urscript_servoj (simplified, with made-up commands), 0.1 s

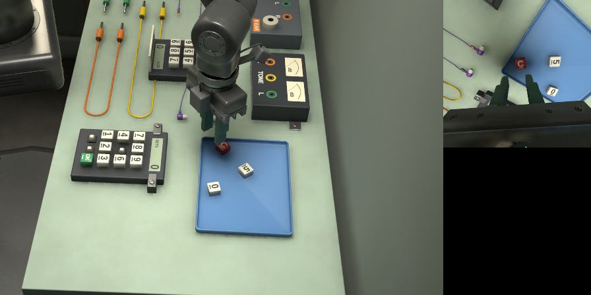R joints 36 50 91 0 40 122, 415 -342 61, 0 0 -100, 38 -92 0, 29. Torso joints 498. Camera 167 -1155 954, 21 64 -74, 97 -26 5
servoj([0.6301, 0.8673, 1.5826, -0.0076, 0.6924, 2.1222])
rq_move(188)
set_torso([0.498])

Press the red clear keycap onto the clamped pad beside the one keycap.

servoj([0.6103, 0.8996, 1.5460, -0.0057, 0.6894, 2.0882])
